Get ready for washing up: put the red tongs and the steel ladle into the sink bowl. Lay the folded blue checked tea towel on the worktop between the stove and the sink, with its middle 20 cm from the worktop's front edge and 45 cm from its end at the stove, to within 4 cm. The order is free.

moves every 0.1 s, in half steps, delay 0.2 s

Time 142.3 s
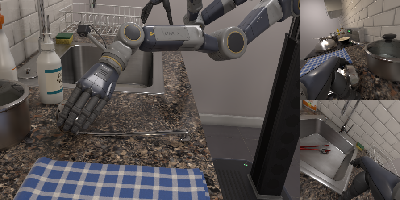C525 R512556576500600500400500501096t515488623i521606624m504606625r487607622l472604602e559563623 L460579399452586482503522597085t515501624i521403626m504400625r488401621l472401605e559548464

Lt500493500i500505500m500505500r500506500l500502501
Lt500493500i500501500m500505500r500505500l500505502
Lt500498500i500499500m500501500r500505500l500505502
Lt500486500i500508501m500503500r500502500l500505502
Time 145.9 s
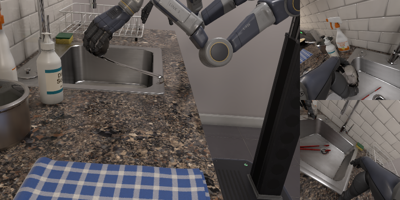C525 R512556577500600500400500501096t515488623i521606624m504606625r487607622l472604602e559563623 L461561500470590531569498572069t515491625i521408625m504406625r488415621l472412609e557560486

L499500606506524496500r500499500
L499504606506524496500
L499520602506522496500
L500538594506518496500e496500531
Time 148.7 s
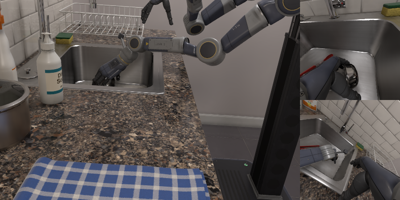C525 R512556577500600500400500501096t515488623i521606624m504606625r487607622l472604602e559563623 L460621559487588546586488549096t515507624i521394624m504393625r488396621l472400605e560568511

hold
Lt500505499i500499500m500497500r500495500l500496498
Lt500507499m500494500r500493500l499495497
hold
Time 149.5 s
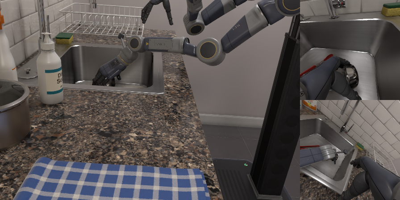C525 R512556577500600500400500501096t515488623i521606624m504606625r487607622l472604602e559563623 L460621559487588546586488549096t515513623i521395625m504394625r488393622l472398603e560568511

hold
hold
L502498496
hold
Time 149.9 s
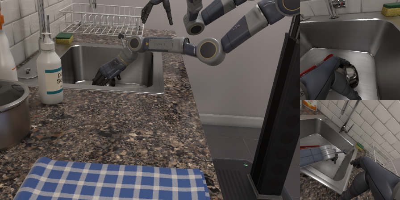C525 R512556577500600500400500501096t515488623i521606624m504606625r487607622l472604602e559563623 L460621559487588546586488549096t515513623i521395625m504394625r488393622l472396602e560568511

hold
hold
L506474487e500502482
L511448474e504508469
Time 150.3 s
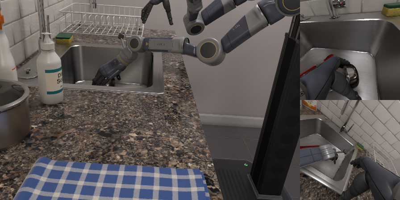C525 R512556577500600500400500501096t515488623i521606624m504606625r487607622l472604602e559563623 L460621559487588546586487549096t515512623i521395625m504394625r488393622l472396602e560568511

R503498499 L511422468497502501500
L511406470496502500500
L509394478490504497500
L506390483486506497500
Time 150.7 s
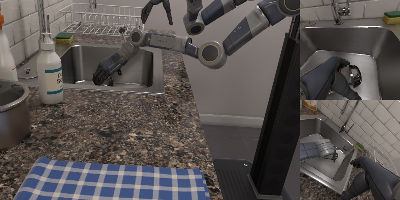C525 R512556577500600500400500501096t515488623i521606624m504606625r487607622l472604602e559563623 L462609553487588545587489548096t515513623i521395625m504394625r488393622l472396602e561569505

L506394474484506496500
L508402457482506496500
L511416436482506496500e477466471
L515432420484506496500
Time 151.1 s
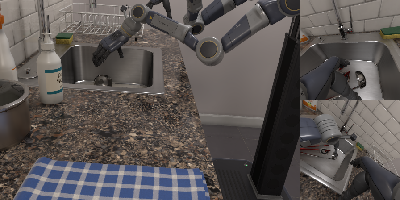C525 R512556577500600500400500501096t515488623i521606624m504606625r487607622l472604602e559563623 L463586547490593536588492546096t515513623i521395625m504394625r488393622l472396602e556563503

L517454408484508496500
L518470400482508496500
L518484395482506496500
L518492395484506496500
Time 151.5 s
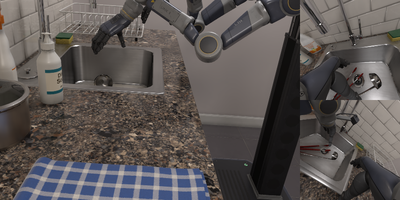C525 R512556577500600500400500501096t515488623i521606624m504606625r487607622l472604602e559563623 L466574529494597524590495543096t515513623i521395625m504394625r488393622l472396602e555560493

L520498396484506496500
L520498396484506496500e519502449
L519498398481506497500e519500449
L520498396481506497500
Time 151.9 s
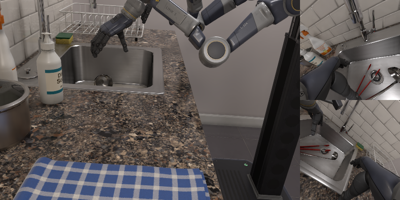C525 R512556577500600500400500501096t515488623i521606624m504606625r487607622l472604602e559563623 L469572508497599513592497539096t515513623i521395625m504394625r488393622l472396602e558561486

L519498398484506496500
L517498397484504496500
L520498396482504496500
L520500396481506497500
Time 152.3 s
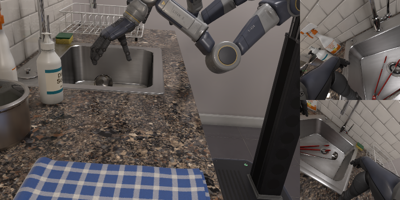C525 R512556577500600500400500501096t515488623i521606624m504606625r487607622l472604602e559563623 L474572482500600499594500535096t515513623i521395625m504394625r488393622l472396602e564562473

L520498396483506498500
L520498396484506496500e524492461
L519498398482506496500e522488460
L519500398481506497500
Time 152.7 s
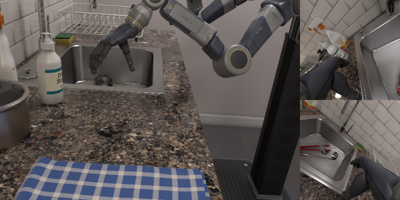C525 R512556576500600500400500501096t515488623i521606624m504606625r487607622l472604602e559563623 L477572461502599487595502531096t515513623i521395625m504394625r488393622l472396602e568562467

L519498398483506498500
L519498398484506496500
L521498399484506496500
L521498399481506497500
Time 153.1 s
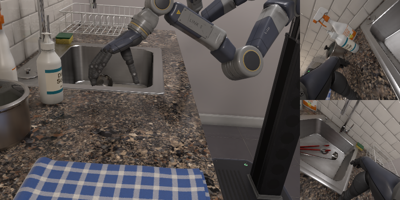C525 R512556576500600500400500501096t515488623i521606624m504606625r487607622l472604602e559563623 L481572438504597474596503526096t515513623i521395625m504394625r488393622l472396602e573560459

L520498396481506497500
L519500398483506498500e517480470
L521500399483506498500
L521502399481506497500
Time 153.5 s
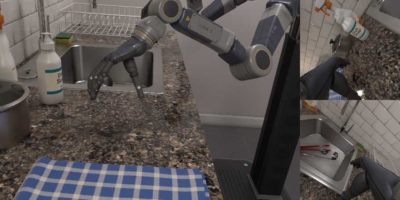C525 R512556576500600500400500501096t515488623i521606624m504606625r487607622l472604602e559563623 L486572411505592461598504521096t515513623i521395625m504394625r488393622l472396602e578556452

L521504399481506497500
L521508399483506498500
L521510399483506498500
L520512405483506498500
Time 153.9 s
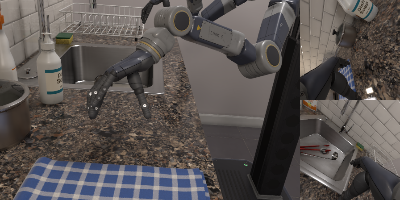C525 R512556576500600500400500501096t515488623i521606624m504606625r487607622l472604602e559563623 L490573388505586449599504515096t515513623i521395625m504394625r488393622l472396602e580552447

L516512423486504497500
L511508445489502499500
L506502474
hold
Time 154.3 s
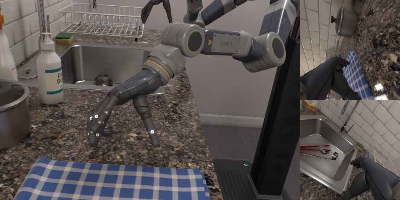C525 R512556576500600500400500501096t515488623i521606624m504606625r487607622l472604602e559563623 L493576369505580441599503512096t515513623i521395625m504394625r488393622l472396602e579547445

hold
hold
hold
hold
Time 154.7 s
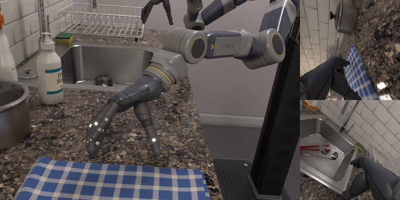C525 R512556576500600500400500501096t515488623i521606624m504606625r487607622l472604602e559563623 L493577366504579439599503511096t515513623i521395625m504394625r488393622l472396602e579545445

L502498505
hold
L502496505
hold
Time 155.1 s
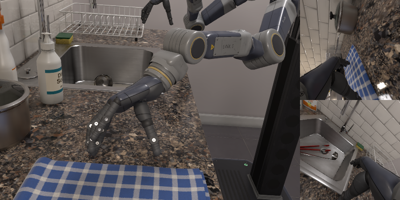C525 R512556576500600500400500501096t515488623i521606624m504606625r487607622l472604602e559563623 L493577366504579439599503511096t515513623i521395625m504394625r488393622l472396602e579546445

hold
hold
L501514503
L501528503
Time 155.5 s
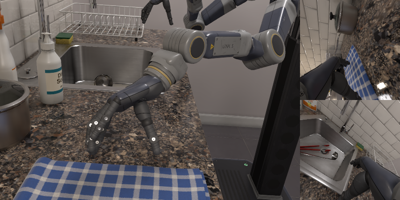C525 R512556576500600500400500501096t515488623i521606624m504606625r487607622l472604602e559563623 L493577366504579439599503511096t515513623i521395625m504394625r488393622l472396602e579546445

L501534503500498500500
L501532503
L501526503
L504518502
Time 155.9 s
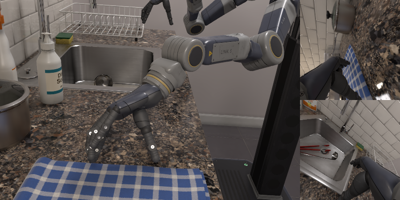C525 R512556576500600500400500501096t515488623i521606624m504606625r487607622l472604602e559563623 L493582366505579439599503512096t515513623i521395625m504394625r488393622l472396602e578547446

L504508502
hold
hold
hold
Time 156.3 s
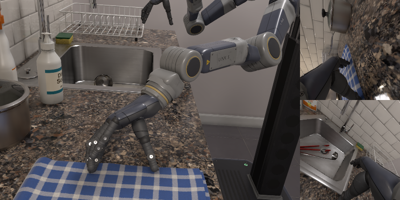C525 R512556576500600500400500501096t515488623i521606624m504606625r487607622l472604602e559563623 L493586366505579439599504512096t515513623i521395625m504394625r488393622l472396602e578548446

Li500498499
hold
L504500502t501499500
Li500497499
hold
Li501496499
hold
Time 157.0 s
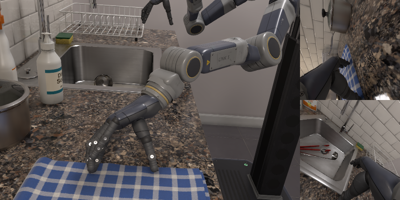C525 R512556576500600500400500501096t515488623i521606624m504606625r487607622l472604602e559563623 L493587366505579439599504512096t515512623i521395624m504394625r488393622l472396602e578548446

hold
L504500502
L504502502i501500500
L504504502t502500500
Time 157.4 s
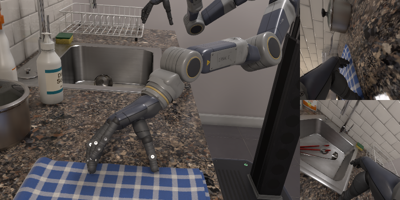C525 R512556576500600500400500501096t515488623i521606624m504606625r487607622l472604602e559563623 L493587366505579439599503512096t515512623i521393623m504394625r488393622l472396602e578548446

Lt502499500i501501500
hold
Lt502498501i501501501
L501502503t503498501
L503502504t503497501i501502501
